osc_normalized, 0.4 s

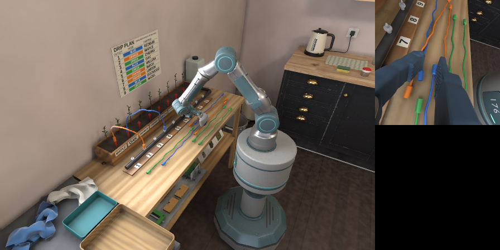R 444 -143 89, -29 -72 -63, -94 34 4, 24. Base. Camera 170 1177 1001, 21 -78 -60, -97 -25 -1

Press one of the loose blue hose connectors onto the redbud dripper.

[-0.104, -0.096, -0.217, -0.227, 0.157, 0.113, 0.46, 0.000, 0.000, 0.000]
